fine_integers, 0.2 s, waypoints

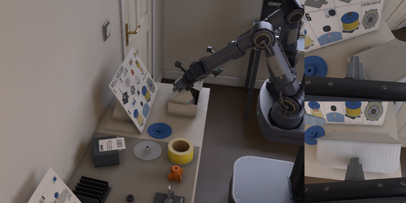R 488 5 175, 63 12 -76, 18 -98 0, 0. L 606 124 166, 53 -36 -77, -46 -88 10, 0. Base. Camera 385 1613 1141, 18 -80 -57, -98 -22 0
48828,474,17471,-28795,-2602,-10505,0,60579,12395,16557,26694,-5972,9255,0,0,0,0

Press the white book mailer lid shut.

48948,429,17383,-28804,-2580,-10506,0,61458,8891,16460,25665,-7525,6601,13,10,-3,0
